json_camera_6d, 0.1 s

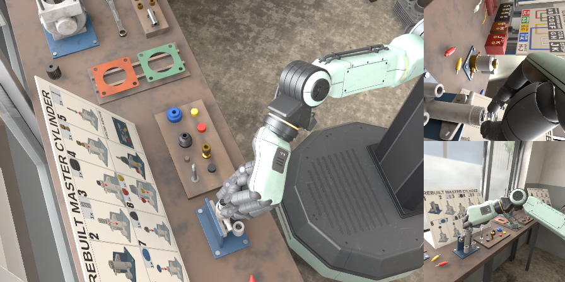R 28 116 902, -72 47 51, 16 83 -53, 5, tips 19 38 148, 21 71 150, 8 54 76, -13 51 67. Camera 985, -1 -49 -87
{"arm": {"position": [0.028, 0.116, 0.902], "rotation": [0.670, 0.303, 0.678, 0.162, 0.831, -0.532], "gripper": 0.005, "thumb": [0.019, 0.038, 0.148], "index": [0.021, 0.071, 0.150], "middle": [0.008, 0.054, 0.076], "ring": [-0.013, 0.051, 0.067]}}

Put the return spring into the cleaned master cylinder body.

{"arm": {"position": [0.028, 0.116, 0.902], "rotation": [0.669, 0.303, 0.678, 0.162, 0.831, -0.532], "gripper": 0.006, "thumb": [0.020, 0.037, 0.148], "index": [0.021, 0.071, 0.150], "middle": [0.008, 0.054, 0.076], "ring": [-0.013, 0.050, 0.067]}}
